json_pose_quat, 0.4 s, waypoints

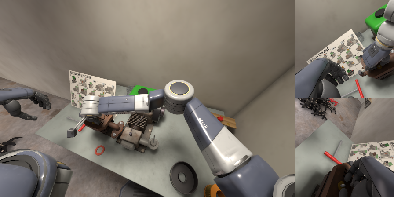R 365 323 188, 13 -5 -99, 35 94 0, 8, tips 17 31 106, 18 64 108, 6 44 73, -9 40 65, -22 40 58. L 297 436 362, 0 -1 -100, -99 17 0, 35, tips 15 -22 124, 21 -72 126, 4 -72 125, -13 -73 121, -28 -74 110. Base. Head 5 47. Camera 112 10 673, 68 5 -73, 8 -100 0
{"right": {"position": [0.365, 0.323, 0.188], "rotation": [0.068, 0.175, 0.982, -0.013], "gripper": 0.008, "thumb": [0.017, 0.031, 0.106], "index": [0.018, 0.064, 0.108], "middle": [0.006, 0.044, 0.073], "ring": [-0.009, 0.040, 0.065], "little": [-0.022, 0.040, 0.058]}, "left": {"position": [0.297, 0.436, 0.362], "rotation": [0.003, 0.644, -0.765, 0.002], "gripper": 0.035, "thumb": [0.015, -0.022, 0.124], "index": [0.021, -0.072, 0.126], "middle": [0.004, -0.072, 0.125], "ring": [-0.013, -0.073, 0.121], "little": [-0.028, -0.074, 0.110]}, "base": [0.000, 0.000, 0.000], "head": [0.080, 0.821]}

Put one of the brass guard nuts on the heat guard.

{"right": {"position": [0.367, 0.293, 0.253], "rotation": [0.053, 0.259, 0.964, -0.016], "index": [0.018, 0.063, 0.108], "middle": [0.006, 0.044, 0.074], "little": [-0.021, 0.039, 0.060]}, "left": {"position": [0.296, 0.436, 0.362], "rotation": [0.002, 0.644, -0.765, 0.002], "thumb": [0.015, -0.021, 0.125], "little": [-0.029, -0.074, 0.109]}}
